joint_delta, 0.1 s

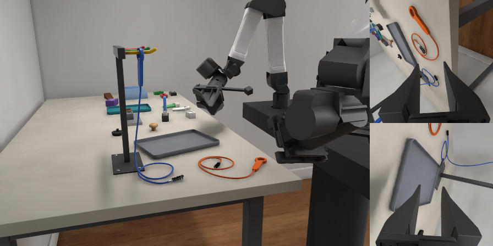R joints -11 5 154 -26 36 55, 360 -197 95, 58 71 -41, 29 29 91, 32. L joints -17 7 132 37 37 -9, 315 238 93, 27 -76 -60, 3 63 -78, 36. Camera 643 805 331, -18 -95 -26, -98 19 -3

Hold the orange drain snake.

R533500478520523457500 L536506476518511448500
